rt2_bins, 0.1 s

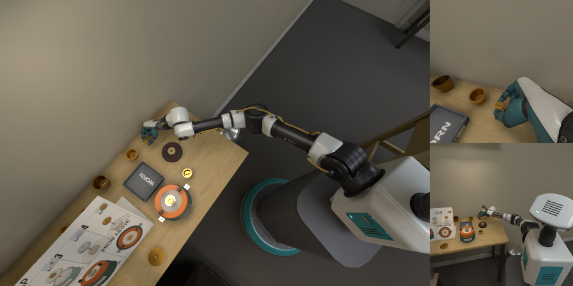R 472 -747 910, 64 22 -74, 32 -95 0, 6, tips 15 32 124, 15 62 125, 6 45 63, -10 43 56, -22 42 51. Base. Camera 438 -299 1792, -23 -27 -94, -80 60 2

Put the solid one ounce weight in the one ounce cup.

0 125 126 125 128 128 128 255 128 128 128 128 128 128 128 128 128 128 128 128 128 128 128 128 128 128
